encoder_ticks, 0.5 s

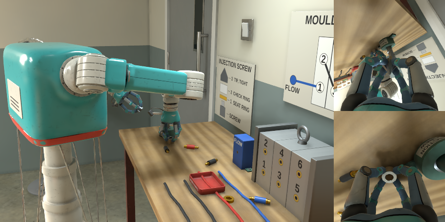R joints 77 30 -83 87 81 -77 78, 458 -81 21, 0 0 -100, 100 -9 0, 26, tips 0 -20 122, 19 0 122, 0 20 122, -20 0 122. L joints 30 54 -43 134 -142 51 136, 416 117 118, 54 -62 -57, 60 76 -26, 15, tips 0 14 121, 14 0 120, 0 -14 121, -14 0 121. Torso joints 453. Base. Camera -332 -1177 520, 55 79 -27, 82 -57 0
2923,2391,1105,3037,2969,1175,2933,26,0,-20,122,19,0,122,0,20,122,-20,0,122,2385,2658,1554,3571,427,2634,3590,15,0,14,121,14,0,120,0,-14,121,-14,0,121,453,0,0,2048

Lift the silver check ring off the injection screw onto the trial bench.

2921,2390,1103,3036,2968,1175,2932,32,0,-23,122,23,0,122,0,23,122,-24,0,122,2385,2658,1554,3572,427,2634,3590,0,0,2,113,-5,4,108,1,5,109,5,4,109,452,0,0,2048
